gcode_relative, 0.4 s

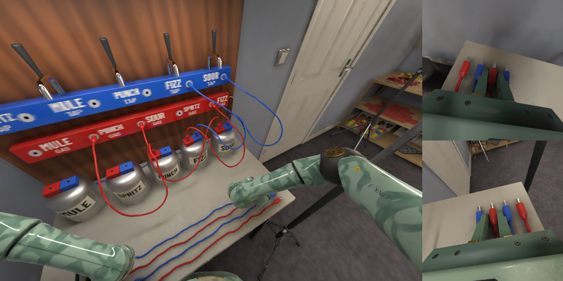R 436 -252 15, 38 -70 -60, -88 -47 0, 21. L 98 386 15, -39 69 -61, 87 50 1, 21. Base. Camera 135 -1 615, 72 -1 -69, -2 -100 0

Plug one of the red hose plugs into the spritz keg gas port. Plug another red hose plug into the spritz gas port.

T1 G91 G1 X0.4 Y-1.2 Z0.5 A0.1 B-0.2 C0.1 S0.0
T2 G91 G1 X-0.4 Y-0.3 Z-0.8 A-0.1 B0.0 C0.1 S0.0
